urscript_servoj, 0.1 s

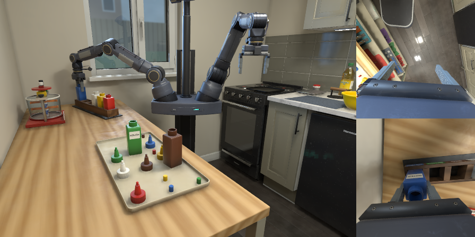R joints 97 39 -19 47 19 77 -69, -78 -774 130, 0 0 -100, 68 73 0, 52. L joints 0 10 -1 86 -20 84 1, 430 308 306, 0 0 -100, 0 100 0, 110. Torso joints 581. Base. Camera 1509 -52 395, -96 0 -29, 0 100 0
servoj([1.6967, 0.6845, -0.3337, 0.8162, 0.3384, 1.3420, -1.1999]) # right
rq_move(135) # right
servoj([0.0060, 0.1785, -0.0125, 1.5073, -0.3502, 1.4576, 0.0222]) # left
rq_move(0) # left
set_torso([0.581])
set_base([0.000, 0.000, 0.0000])

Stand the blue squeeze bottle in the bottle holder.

servoj([1.6924, 0.7080, -0.3290, 0.8435, 0.3420, 1.2914, -1.2042]) # right
rq_move(147) # right
